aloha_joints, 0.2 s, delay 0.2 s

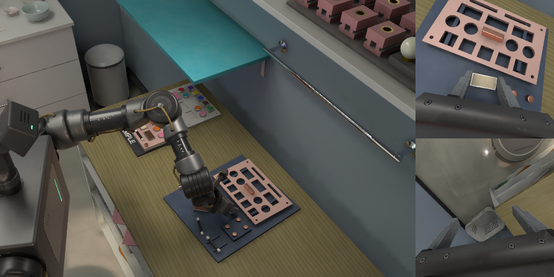R joints -18 134 22 114 -69 37 136, 416 -451 257, 0 0 -100, 0 100 0, 110. L joints 103 3 -126 89 -73 -18 31, 632 160 29, 48 32 -81, 56 -83 0, 51. Torso joints 621. Base. Camera 421 -803 1289, 10 71 -69, 99 -14 0
[1.795, 0.051, -2.196, 1.558, -1.271, -0.308, 0.541, 0.46, -0.306, 2.340, 0.381, 1.986, -1.201, 0.640, 2.381, 1.00, 0.621, 0.000, 0.000, 0.000]

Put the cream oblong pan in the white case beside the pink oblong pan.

[1.835, 0.071, -2.176, 1.595, -1.294, -0.287, 0.542, 0.41, -0.305, 2.340, 0.382, 1.987, -1.201, 0.640, 2.382, 1.00, 0.621, 0.000, 0.000, 0.000]
